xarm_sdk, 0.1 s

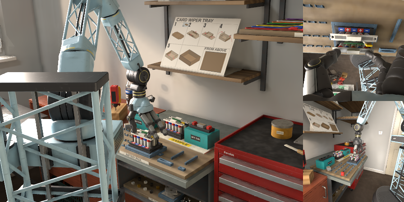R 597 -94 981, 0 0 -100, -56 -83 0, 75, tips 0 -51 176, 30 125 157, 0 47 177, -30 125 157. Base. Camera -934 -416 1633, 94 16 -31, 16 -99 -4
arm.set_servo_cartesian([597.0, -93.7, 981.1, 179.9, -0.2, -34.1])
arm.set_gripper_position(416)
arm.move_thumb(0.0, -50.9, 175.6)
arm.move_index(30.3, 124.6, 156.9)
arm.move_middle(0.0, 47.0, 177.4)
arm.move_ring(-30.3, 124.9, 156.6)
base.move(0.0, 0.0, 0.0)

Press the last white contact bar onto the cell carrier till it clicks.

arm.set_servo_cartesian([596.3, -94.1, 981.0, 180.0, -0.2, -34.1])
arm.set_gripper_position(468)
arm.move_thumb(0.0, -51.6, 176.0)
arm.move_index(30.3, 125.1, 157.2)
arm.move_middle(0.0, 55.5, 180.6)
arm.move_ring(-30.3, 124.5, 156.0)
